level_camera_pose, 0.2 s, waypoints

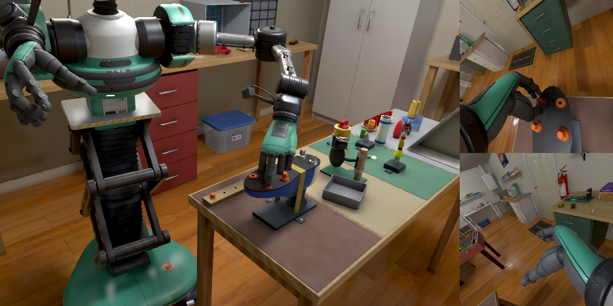R -254 205 558, 81 54 -25, -26 -6 -96, 96, tips 15 -12 123, 21 106 124, 4 106 125, -13 107 122, -28 104 102. L 114 442 730, 0 100 1, 30 -1 95, 20, tips 15 -29 124, 23 -64 125, 7 -64 125, -10 -41 61, -22 -40 56. Base. Camera 614, 2 46 89, 100 -5 0
R437551389581554475474494404096t500500500i500500500m500500500r500500500l500500500 L528611433500600501530499595020t500500500i500500500m500500500r500500500l500500500 B500500500

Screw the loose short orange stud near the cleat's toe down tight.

L528610433499600501493499600020m500499500r500500503l500501504
